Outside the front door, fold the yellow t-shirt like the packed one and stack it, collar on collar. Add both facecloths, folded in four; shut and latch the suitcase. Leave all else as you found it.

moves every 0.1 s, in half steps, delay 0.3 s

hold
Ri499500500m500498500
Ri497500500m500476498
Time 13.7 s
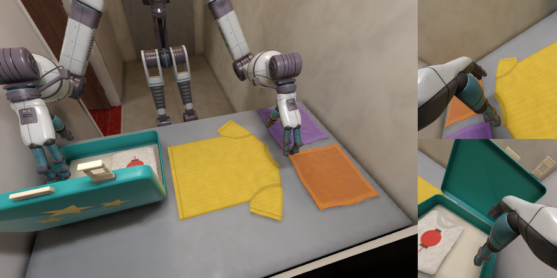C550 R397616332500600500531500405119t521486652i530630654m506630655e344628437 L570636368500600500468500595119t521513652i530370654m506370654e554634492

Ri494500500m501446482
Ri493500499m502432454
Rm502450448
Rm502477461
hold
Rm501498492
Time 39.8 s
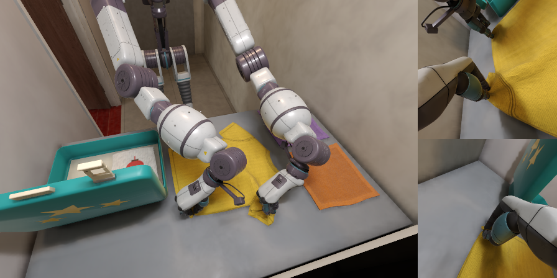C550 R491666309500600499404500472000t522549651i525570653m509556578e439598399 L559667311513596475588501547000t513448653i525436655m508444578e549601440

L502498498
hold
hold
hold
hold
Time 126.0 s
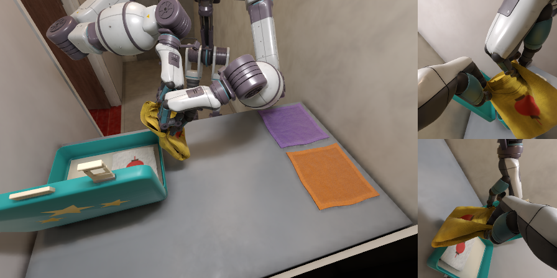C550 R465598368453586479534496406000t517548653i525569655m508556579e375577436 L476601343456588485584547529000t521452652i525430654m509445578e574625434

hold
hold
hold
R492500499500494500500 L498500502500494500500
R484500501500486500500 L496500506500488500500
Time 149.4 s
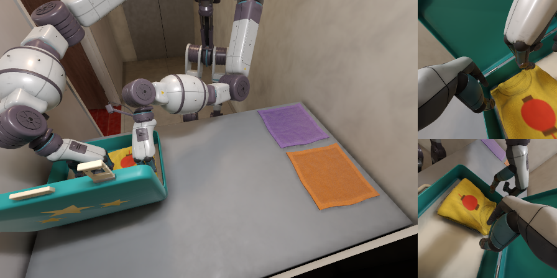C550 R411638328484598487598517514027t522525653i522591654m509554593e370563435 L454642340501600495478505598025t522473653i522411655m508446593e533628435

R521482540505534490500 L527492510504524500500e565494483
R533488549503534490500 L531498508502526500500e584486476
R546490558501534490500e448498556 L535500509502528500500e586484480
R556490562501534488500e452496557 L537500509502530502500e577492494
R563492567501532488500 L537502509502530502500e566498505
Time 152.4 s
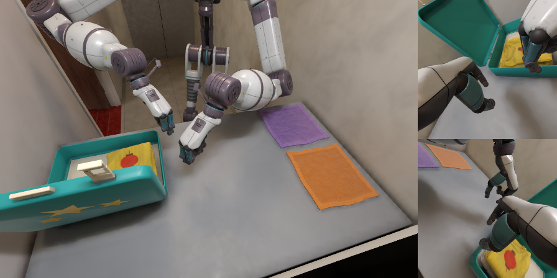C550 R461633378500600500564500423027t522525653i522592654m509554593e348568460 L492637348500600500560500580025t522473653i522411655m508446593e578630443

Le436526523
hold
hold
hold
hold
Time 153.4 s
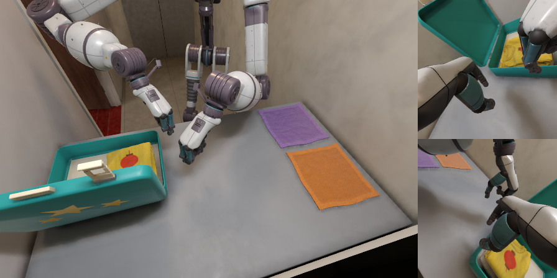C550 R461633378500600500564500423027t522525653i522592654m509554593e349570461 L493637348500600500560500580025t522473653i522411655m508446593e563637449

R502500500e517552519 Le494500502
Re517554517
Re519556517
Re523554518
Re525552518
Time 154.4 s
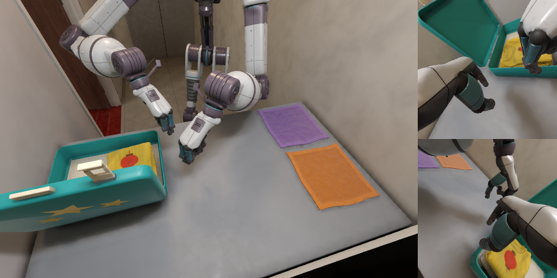C550 R461634378500600500564500423028t522525653i522592654m509554593e360601471 L492637348500600500560500580025t522473653i522411655m508446593e562637449

hold
hold
hold
hold
B500500503
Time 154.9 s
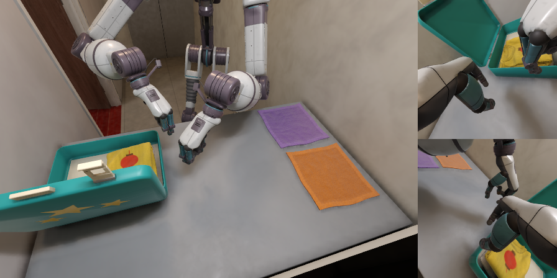C550 R461633378500600500564500423027t522525653i522592654m509554593e363605473 L492637348500600500560500580025t522473653i522411655m508446593e562637449

B501499513
B502498528
B502497543
B503497555
B504497564
B504496570
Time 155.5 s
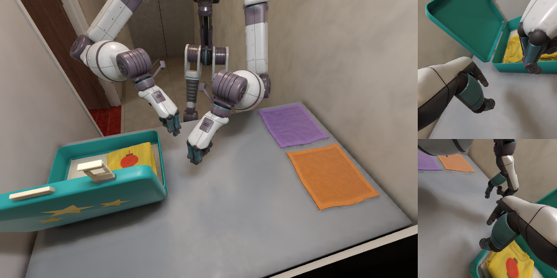C550 R469633376500600500568500427028t522525653i522592654m509554593e364605467 L502637347500600500555500583025t522473653i522411655m508446593e565637451

B504496572
B504496571
B504496565
B503497556
B503498544
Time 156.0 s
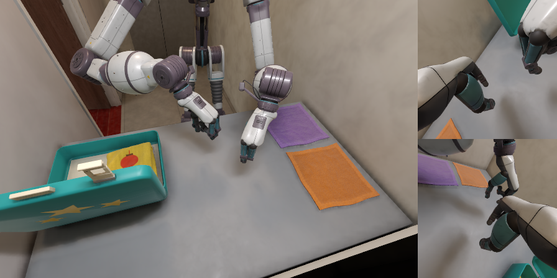C550 R508634372500600500586500448027t522525653i522592654m509554593e384605429 L548637353500600500531500595025t522473653i522411655m508446593e581637472

L498500500500502500500 B502498531
B501499515
hold
hold
hold
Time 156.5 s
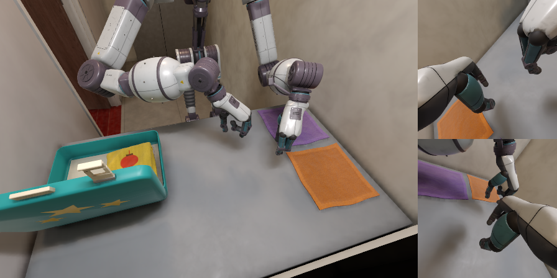C550 R529634374499600500592501461027t522525653i522592654m509554593e397605413 L571638361500600500517500598025t522473653i522411655m508446593e586637483

hold
R526504500t500501500 L517504483500504500500t500499500i500502499
R554506500t500505500i500497501 L535508466500508500500t500496500i501505500
R574508497500502500500 L547512455500512500500t500495500i500504500
R583512496t500505500i501496500 L554514452500514500500t499500500i499500500
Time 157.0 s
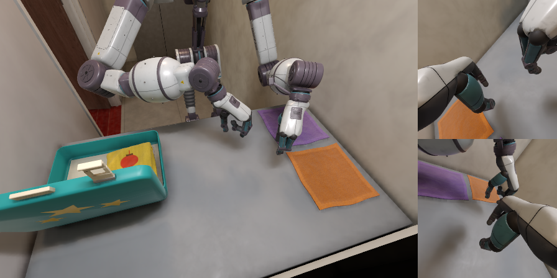C550 R530634374500600500592500461027t522525653i522592654m509554593e400606412 L571638360500600500519500598024t522473653i522411655m508446593e587637482

R588514498500502500500t499500500i500497500 L556516448500514500500t500495499i500505499m500500499
R590516501t500506499i501492499m500500499 L558516446498514500500t500501500i500501500m500499500
R592520501498502500500t500501500i500498500m500501500 L558518444498516500500t500499500i500502500
R594522499498504500500t500502500i500497500 L558522442498518500500t500493499i501507499m500500498
R594526499t501508498i501492498m500500498 L558524444500520500500t501486497i502514496m500501496
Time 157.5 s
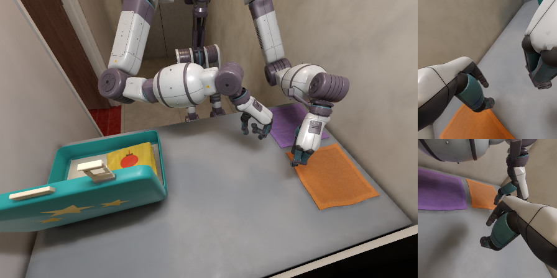C550 R552637373499600501592501460020t521530653i522587655m509554592e421611408 L585642346500600500531499595017t522468653i523417654m508446592e595629473

R590528499498502498500t499500500i500499500m500500501 L554526446500520500500t500501500i500499500m500500501
R582530498498504498500t500499500i500501500 L550526450498520500500t500505501
R576532500e568504503 L543526455498518500500t499508502
R568532499 L537526461498514500500i499496501m500500501
R560532498498502498500 L531526464498510500500
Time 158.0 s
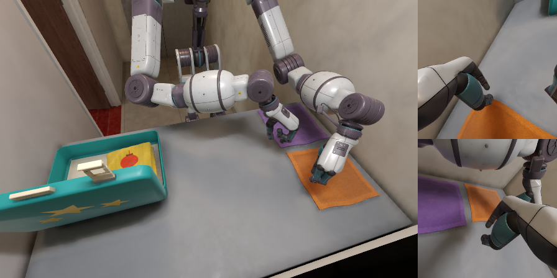C550 R577644373499600501590501457014t521534653i523582654m509554592e445615407 L600649331500600501548499588012t522465652i523420654m508446592e600617460

R550534498 L526530468498508500500
R544534497 L524528472498506500500
R536532497 L520524477500504500500
R530534500 L517524481500504498500
R524530500 L513522485498504498500
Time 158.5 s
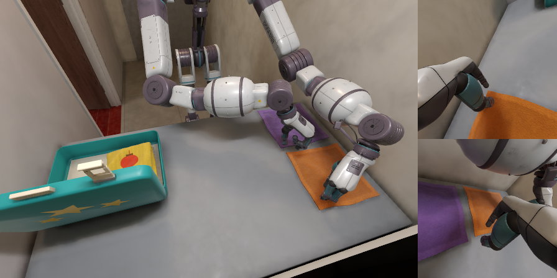C550 R593653372500600500590500456016t521532653i523584655m509554593e459616409 L608656322499600500556500583017t521468653i523416655m508445593e600606449

R518524499 L509518489
R510512501 L504510494500502500500
R502504500
hold
hold
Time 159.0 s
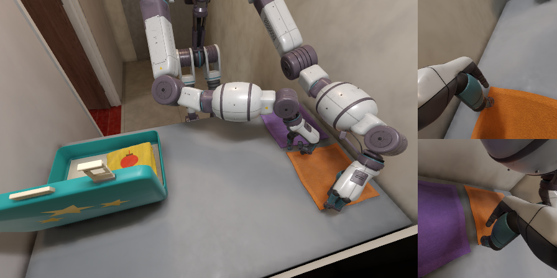C550 R599660372500600500590500456016t521532653i523584655m509554593e465617411 L612662318500600500559500581017t521468653i523416655m508445593e599600443

hold
hold
R500510498 L498510500
R498520498 L496520502
R498526500 L496526504
R500522500 L498522504
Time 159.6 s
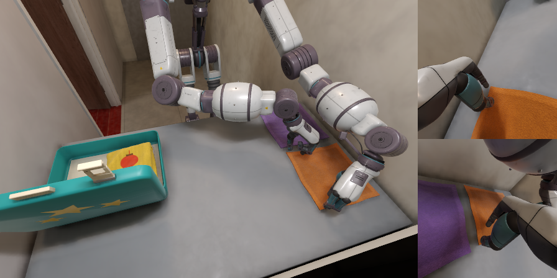C550 R599660372500600500590500456016t521532653i523584655m509554593e465617411 L612662318500600500559500581017t521468653i523416655m508445593e599600443

R500514498 L498512502
hold
L500500500
hold
hold
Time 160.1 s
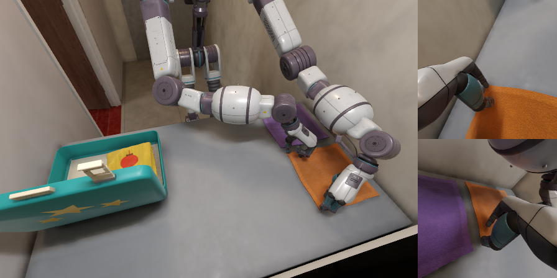C550 R599665372500600500590500456016t521532653i523584655m509554593e465619413 L611667319500600500559500581017t521468653i523416655m508445593e598602444

R500502500 L500504500
R500504500 L500506500
R500506500 L500506500
R500506500 L500504500
R500508500 L500506500
hold
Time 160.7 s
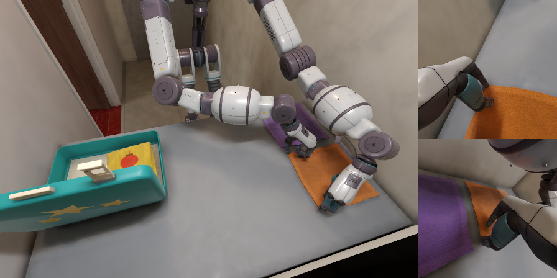C550 R598666372500600500590500456016t521532653i523584655m509554593e465619413 L611667319500600500559500581017t521468653i523416655m508445593e598601443

hold
R500506500t500501500 L500506500t500498500i500502500
R502506500t500504500i500496500 L502506502t500494500i500505500
R504506498 L504506504
R506506496t500504500 L506506506i500506500
R506506496t500504500i501496500 L506506506t500496500i501506500
R506506496i501496500 L506506504t501496500i501506500
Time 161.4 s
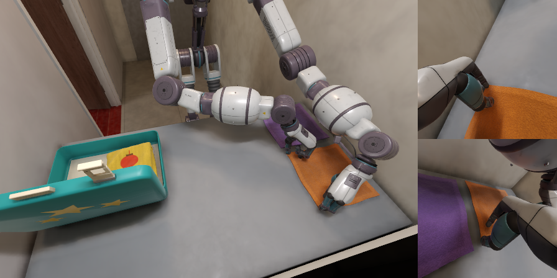C550 R599666372501600500590499456016t521533653i523583655m509554593e465619413 L611668319500600500559500581015t521467653i523417655m508446593e598602443

R506506496t500504500 L506506504t500497500i501506500
R508506497t500504500i500496500 L508506507t500496500i501506500
R508506497t500504500 L508506507t500496500i501506500
R506506496t500504500i500497501 L506506506t500496500i501506500
R506506496t500504500i500497501 L506506504t500496500i501506500
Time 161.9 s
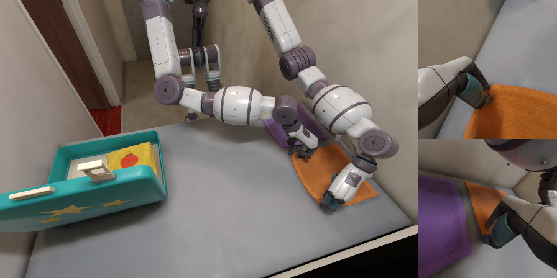C550 R600666371500600500590500456007t521538653i524577654m509554593e467618413 L612668321500600500559500581004t521460653i524425655m508446593e599603445

Rt500504500i500497501 Lt500496500i501507499
Rt500504500i500496500 Li501507498
R500506500t500505500i501495500 Lt500496500i501506498
Rt500505500i501494500 Lt499496500
Rt500505500i501494499 L500506500t500495500i500502500
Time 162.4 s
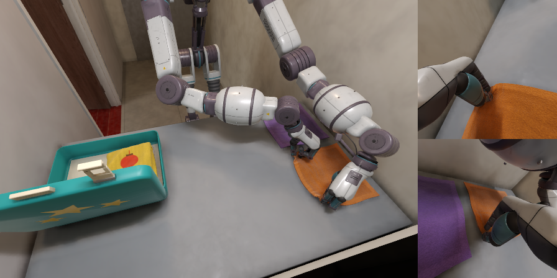C550 R602666370500600500590499456000t521544653i524570655m509554593e468618413 L613668322500600500559500581000t522454653i525434655m508446593e599604446

R500508500t500505500i501494499 Lt500494500
Rt500506500i501494499 Lt500493499
Rt500506500 Lt500495499i500501500
Rt501507498i501495498 Lt501486495i502511496m500500498
Rt502517494i503485495m500500497 Lt502477492i504520492m500501496
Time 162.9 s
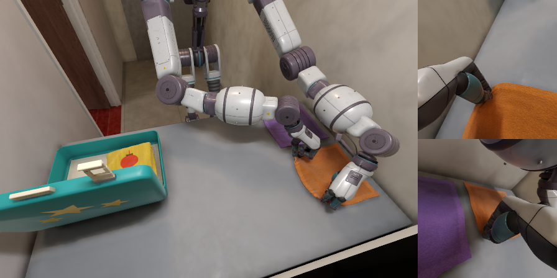C550 R602666370501600500590499456000t521548654i525566655m509554593e468618413 L613668322500600500559500581000t522452654i525436655m508446593e599604446

R496508500t503527490i504476490m500499496 L498506498t503471488i505526488
R490500497t503530488i504474488 L492498495t503472489m500500496
R480490495m500500496 L484490493m500500496
R475482492m500500496 L477482490i505525489m500500496
R471478492m500500496 L471478490m500500496
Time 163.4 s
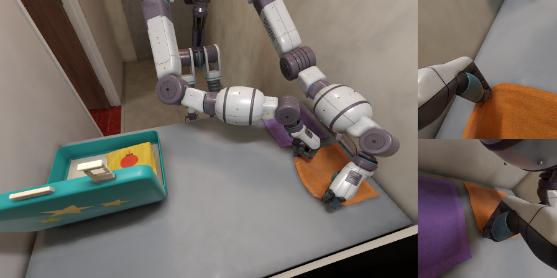C550 R602666370500600500590499456000t521550654i527563655m509554591e468618413 L613668322500600500559500581000t521450654i525436655m508446590e599604446

R465482491m500500496 L467482490m500500496
R461490489t505528489m500500496 L465488487m500500496
R457496487m500500496 L459494485t501499499i500499500m500500496
R449498482t502501499i499501500m500501500 L453496485m500499502
R443496482m500500505 L445498484t502496499i501503499m500500506
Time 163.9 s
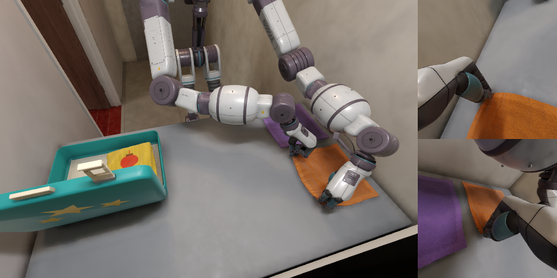C550 R595662368500600500590499456000t519551654i526563655m509554585e462618411 L606663319500600500559500581000t520449654i525436655m509446584e597604445

R437496479m500500508 L441498482t504478492i504521492m500499503
R433498479t503511496i502489496m500501499 L435498479t503483494i503517494m500500496
R430500477t502509497i501492497m500500496 L432498477t501493498i499507498m500500496
R426500474t502504499i501496499m500500496e434490493 L430498477t500499499i495501499m500500496
R424498474i501497500m500500498 L428498477i498501499m500500502
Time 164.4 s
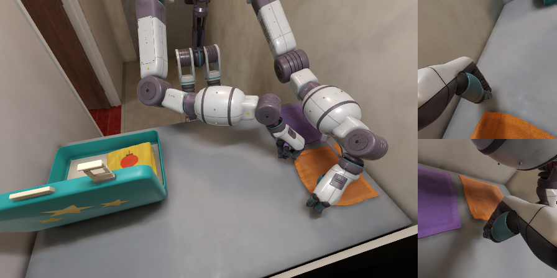C550 R579660363500600500590499456000t520550653i525566655m509554588e446618410 L592662314500600500559500581000t521448653i530436655m509445585e590605442

R422498474i501497499m500501500 L426500476t501500499i500498500m500500506
R422500476t502503499i501497499m500500501 L426498476m500500508
R424498474t501501499i500501500m500500504 L428496477i500497501m500500507
R428498477t501501499i499503501m500499506 L430496477t501496499i500498501m500500505
R431498479m500500506 L433498479
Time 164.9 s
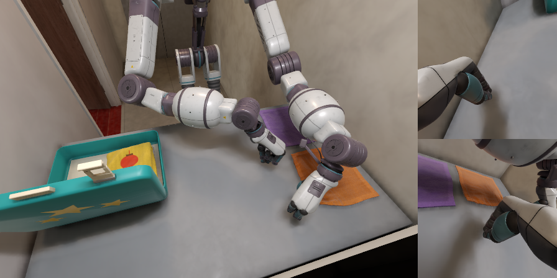C550 R559659357500600500590499456000t520549654i526564655m509555583e427615410 L572661308500600500559500581000t520453653i526437655m509446585e580604437

R433498481t501503499i500502500m500500505 L437498483t501494499i500502499m500500499
R435496485t501505498i501498499m500500501 L439496487t501494498i500505498m500500496e484494493
R436496491t502513496i502489496m500500498 L440496492t501496499i500503499e494496496
R440496496t502515495i502486495m500500496 L444496498m500500496e496498498
R444496500t501506498i500494498m500500496 L446496500500500500500e496500500
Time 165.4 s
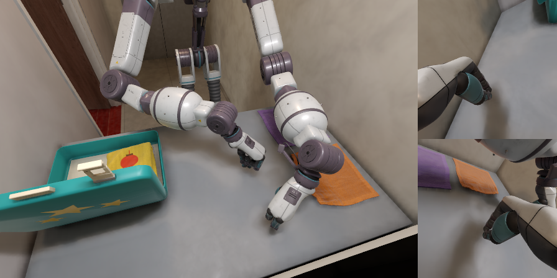C550 R539659351500600500590499456000t520549653i526566655m509554590e412612411 L554660303499600500559500581000t520450653i526434655m509446590e572602433

R446496502t501502499i500498499m500500496 L448494502i501503499e494502502
R450498504t501501499i500499499m500500496 L450498504500500500500e496502502
R454496503 L456496505e502498502
R458496505i500498500m500500499 L462496505
R464498503i500498500m500500501 L466500505t501497499i500502499
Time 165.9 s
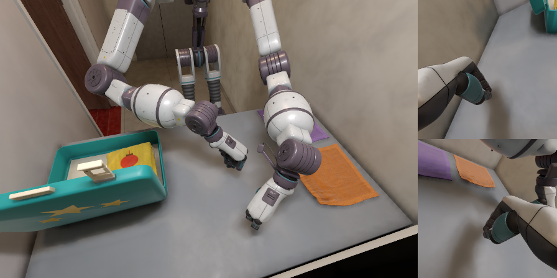C550 R525658351500600500590500456000t520551652i526565655m509554586e401609414 L540659302500600500559500581000t520450653i526434655m509446585e570602432

R470498504 L470500504e500500500
R482498503m500500502 L482498501e506496498
Rm500500501
hold
L502502500
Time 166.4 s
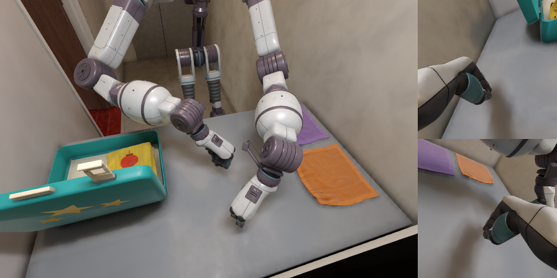C550 R514656352500600499590500456000t520550652i526566655m509554584e391606418 L529658303501600500559500581000t520450653i526434655m509446585e570601432

Lt501498499i501503499
Lt500505501i500496501m500501505
Lt500525504i500476504m499498528
Lt498542504i500456503m498475556
Lt502550500i504446498m497433561
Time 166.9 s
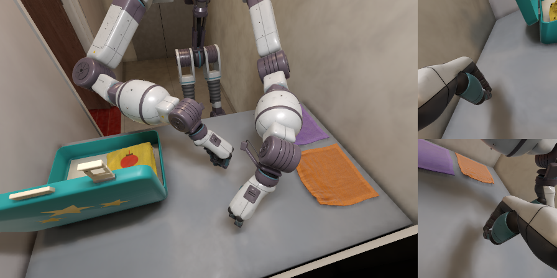C550 R514656352500600500590500456000t520550652i526566655m509554585e391606417 L529658303500600500559500581000t520450652i526434655m509446585e570601432

Lt502541496m498434541
Lt502528494i504479495
Lt500515496i501490497m500481500
Lm500488499
Lt500502500i500498500m500491500
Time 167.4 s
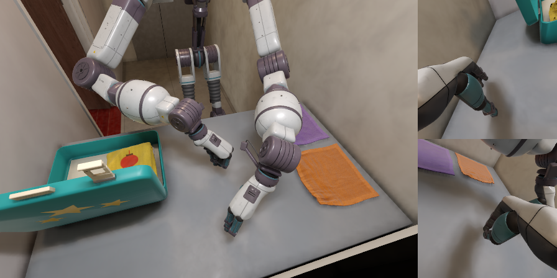C550 R514656352500600500590500456000t520550652i526566655m509554585e391606417 L529658303500600500559500581103t521505654i529377655m506386655e570601432

Li500499500
Rt501501500i500502500m500500501 Lt501499500i500501500
Rt500486503i499517503m500498513
Rt499468505i500543503m498511543
Rt500446502i503556499m497545564 Lt500499501i500499500
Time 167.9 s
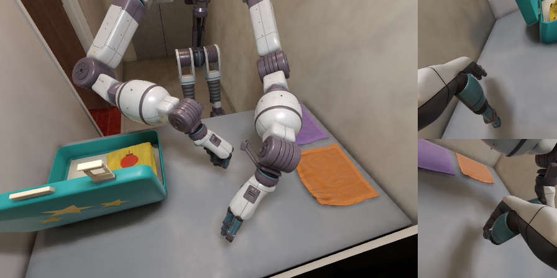C550 R514656352500600500590500456000t520550652i526566655m509554585e391606417 L529658303500600500559500581119t521515651i530370653m505370654e570601432

Rt502453499i505542497m497574554 Li500500501
Rt502468496m499566527 Li500500501
Rt501482496i502511497
Rm500513500
Rm500504500
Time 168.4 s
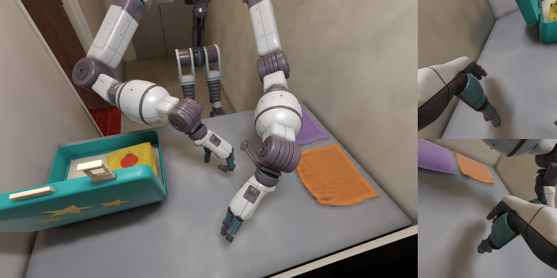C550 R514656352500600500590500456096t521497655i529622656m505606654e391606417 L529658303500600500559500581119t521513652i530371654m505370655e570601432

Rm500502500
R502500500t500507502i500499501m500499500 L502500500t500495501i500502500m500501500
R520496503500496500500t500510502i500495501m500496500 L520496505500502500500t500491502i500505501m500505500
R542490507500492500500t500513502i500492501m500492500 L539490511500504500500t500488501i500508500m500508500
R558488508500490500500t500512500i500491500m500490499 L557488516500504500500t500489500i500507499m500511500
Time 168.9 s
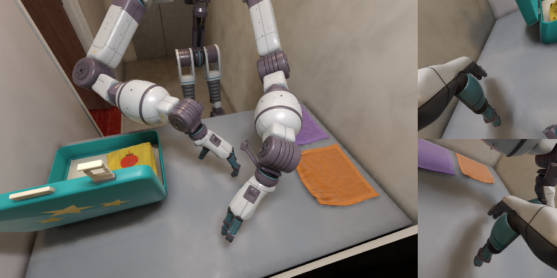C550 R514656352500600500590500456119t521485651i530630653m506630655e391606417 L529658303500600500559500581119t521513652i530372654m505370655e570601432

R566486509500490502500t500510500i500494499m500489500e550502472 L563486519500506502500t500490500m500511500
R573486513500488502500t500509500m500489500 L569486519500506502500t500490500i500505499m500511500
R577486514500486500500t500510500i500496499m500489500 L571486519500508500500t500490500i500507500m500511500
R579488514500484500500t500511500i500493500m500489500 L577490522502508500500t500489500i500510500m500511500
R583488514500484500500t500510500i500490500m500489500 L581490522502508500500t500491500i500511500m500511500
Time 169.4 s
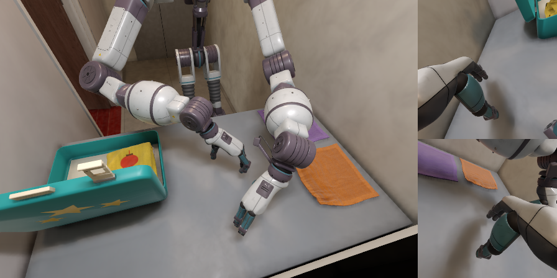C550 R527654354500600500593500463093t521503653i530616655m506617654e403607411 L542655307500600500562500578093t522497653i530384655m506383654e580603436

R587490514500484500500t500502500i500489500m500495500 L583490522500508500500t500497500i500511500m500505500
R589492515500482500500t500502500i500490500m500495500 L582492524500508500500t500498500i500505500m500505500
R591494515500480498500t500502500i500497500m500496500 L582496524502510500500t500502500i501500500m500501500
R589494515500480498500t500502500i500496500 L583494522502510500500t500495500i500502500m500503500
R587496514500482500500i500498500m500499500 L581496522500510500500t500501500i500501500m500501500
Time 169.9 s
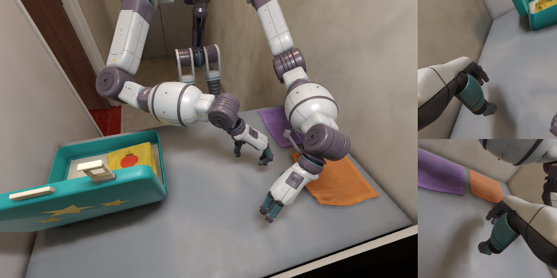C550 R549651358499600500597501478069t521514654i530604655m506603654e423608405 L563652313500600499568500574067t522485653i530399655m506397655e592603441

R585498516500482500500t501507499i500493499m500497499 L579498522500510500500i500501500
R581498516500480500500t500499500i500499500m500499500 L577500522502510500500t500493499i500506499m500504499
R577500514498480500500t500499500e573484487 L575498520502508500500t500499500i500501500m500501500
R573500511498484498500t500497500m500501500 L565502519500508500500t500496500i500503500m500502500
R567504511500490498500i500501500m500501500 L559504516500508500500t500503500i500498500m500499500
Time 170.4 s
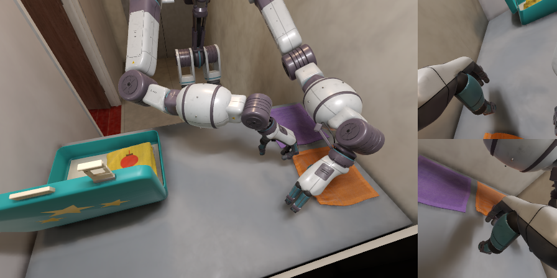C550 R573650362499600501600501496058t522519653i530597655m506599654e445607400 L584651319500600499574500567065t522485653i530400655m506399655e602600445

R541504509500494500500 L537504511
R516500503 L514500503t500502500i500498500
hold
R496500500
hold
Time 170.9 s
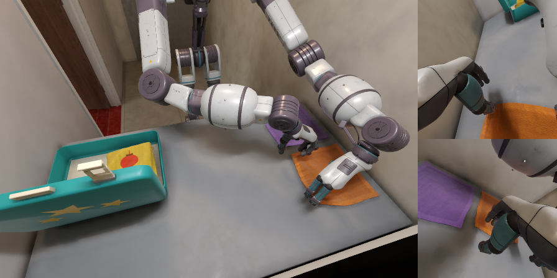C550 R589650364499600500600501507062t522517653i530599655m506599654e458604399 L599652323500600499578501562061t521483653i530402654m506401654e606597446

hold
R526508504500496500500 L524508506500504500500
R548514508500492500500 L543514511500506500500
R555518510500492500500 L549518514500506500500
R549518510500494500500 L545520511500506500500
